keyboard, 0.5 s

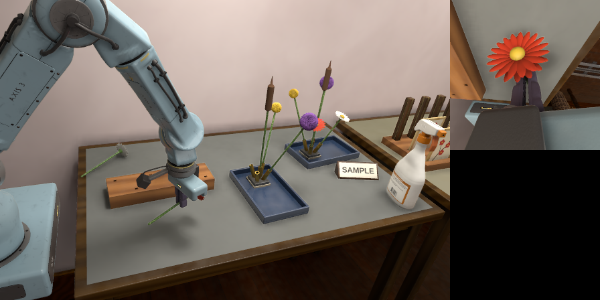R -73 539 670, 0 100 1, 66 1 -75, 5. Base. Camera 628, 3 50 87, 100 -7 0

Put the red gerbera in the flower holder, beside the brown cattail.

> d21 r9 w49 i10 q6 l14
